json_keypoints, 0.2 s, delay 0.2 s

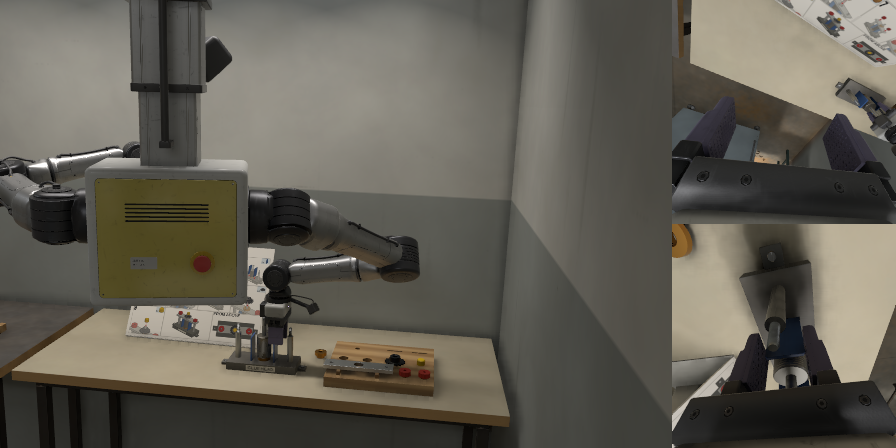R 348 -231 90, 0 0 -100, -97 26 0, 39. L 489 150 384, 0 0 -100, 0 -100 0, 94. Base. Camera -1367 -161 760, 97 -12 -20, -12 -99 3
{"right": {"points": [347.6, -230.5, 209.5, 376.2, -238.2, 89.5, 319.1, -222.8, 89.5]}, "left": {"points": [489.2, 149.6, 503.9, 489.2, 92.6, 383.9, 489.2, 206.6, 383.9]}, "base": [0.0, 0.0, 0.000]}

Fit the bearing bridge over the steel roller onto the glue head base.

{"right": {"points": [347.6, -230.5, 209.5, 381.5, -239.7, 89.5, 313.8, -221.4, 89.5]}, "base": [0.1, 0.2, 0.000]}
